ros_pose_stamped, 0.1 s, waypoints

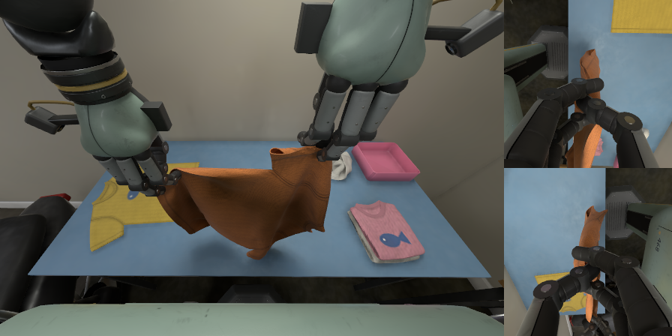R 307 -93 458, 1 1 -100, -100 -1 -1, 0, tips 0 5 139, 23 -8 140, 0 17 150, -23 -9 140. L 305 155 378, 1 0 -100, 100 0 1, 0, tips 0 -5 140, 23 8 140, 0 -17 150, -23 7 141. Base. Head 0 49. Camera 130 1 603, 66 0 -75, 0 -100 0
right_pose: {position: {x: 0.3067, y: -0.0926, z: 0.4580}, orientation: {x: -0.709, y: 0.705, z: 0.003, w: 0.007}}
right_gripper: {position: 0.0000}
right_thumb: {thumb_x: 0.0000, thumb_y: 0.0050, thumb_z: 0.1392}
right_index: {index_x: 0.0230, index_y: -0.0085, index_z: 0.1397}
right_middle: {middle_x: 0.0000, middle_y: 0.0173, middle_z: 0.1496}
right_ring: {ring_x: -0.0230, ring_y: -0.0090, ring_z: 0.1400}
left_pose: {position: {x: 0.3048, y: 0.1548, z: 0.3784}, orientation: {x: 0.706, y: 0.708, z: 0.001, w: 0.004}}
left_gripper: {position: 0.0000}
left_thumb: {thumb_x: 0.0000, thumb_y: -0.0049, thumb_z: 0.1395}
left_index: {index_x: 0.0230, index_y: 0.0083, index_z: 0.1404}
left_middle: {middle_x: 0.0000, middle_y: -0.0167, middle_z: 0.1497}
left_ring: {ring_x: -0.0230, ring_y: 0.0074, ring_z: 0.1411}
base: {forward: 0.0000, left: 0.0000, turn_left: 0.000}
head: {pan: 0.002, tilt: 0.849}

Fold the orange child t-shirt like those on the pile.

right_pose: {position: {x: 0.3297, y: -0.0946, z: 0.4406}, orientation: {x: -0.706, y: 0.708, z: 0.003, w: 0.002}}
right_thumb: {thumb_x: 0.0000, thumb_y: 0.0184, thumb_z: 0.1294}
right_index: {index_x: 0.0230, index_y: -0.0088, index_z: 0.1395}
right_middle: {middle_x: 0.0000, middle_y: -0.0097, middle_z: 0.1385}
right_ring: {ring_x: -0.0230, ring_y: -0.0092, ring_z: 0.1398}
left_pose: {position: {x: 0.3289, y: 0.1549, z: 0.3622}, orientation: {x: 0.706, y: 0.708, z: 0.001, w: 0.004}}
left_thumb: {thumb_x: 0.0000, thumb_y: -0.0187, thumb_z: 0.1295}
left_index: {index_x: 0.0230, index_y: 0.0075, index_z: 0.1405}
left_middle: {middle_x: 0.0000, middle_y: 0.0099, middle_z: 0.1389}
left_ring: {ring_x: -0.0230, ring_y: 0.0089, ring_z: 0.1402}
base: {forward: 0.0004, left: -0.0003, turn_left: 0.000}
head: {pan: 0.005, tilt: 0.850}
